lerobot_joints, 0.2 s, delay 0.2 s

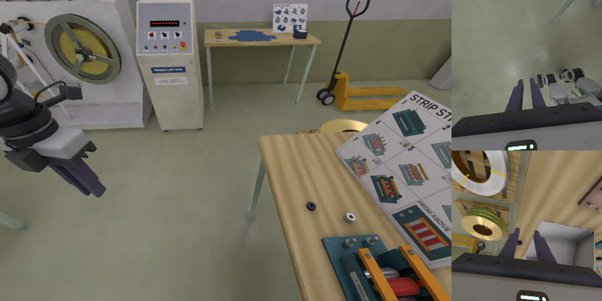R joints 105 102 -119 59 127 -62 -71, 343 -717 66, 52 16 -84, -30 96 1, 39. L joints 111 79 -99 128 100 -96 -135, 332 328 178, 0 0 -100, -7 -100 0, 18. Torso joints 350. Base. Camera 150 8 521, 70 7 -72, 10 -100 0
{"right_j1.pos": 104.6, "right_j2.pos": 101.7, "right_j3.pos": -118.7, "right_j4.pos": 59.2, "right_j5.pos": 126.8, "right_j6.pos": -62.4, "right_j7.pos": -71.2, "right_grip.pos": 31, "left_j1.pos": 110.8, "left_j2.pos": 79.4, "left_j3.pos": -99.1, "left_j4.pos": 128.3, "left_j5.pos": 100.3, "left_j6.pos": -96.4, "left_j7.pos": -134.7, "left_grip.pos": 14, "t1.pos": 350.1, "forward.pos": 0.0, "left.pos": 0.0, "turn_left.pos": 0.0}

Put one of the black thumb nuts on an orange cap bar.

{"right_j1.pos": 101.4, "right_j2.pos": 85.8, "right_j3.pos": -133.5, "right_j4.pos": 51.5, "right_j5.pos": 157.0, "right_j6.pos": -50.3, "right_j7.pos": -81.5, "right_grip.pos": 31, "left_j1.pos": 111.6, "left_j2.pos": 79.1, "left_j3.pos": -98.4, "left_j4.pos": 128.0, "left_j5.pos": 101.3, "left_j6.pos": -97.4, "left_j7.pos": -134.6, "left_grip.pos": 14, "t1.pos": 342.9, "forward.pos": 0.0, "left.pos": 0.0, "turn_left.pos": 0.0}
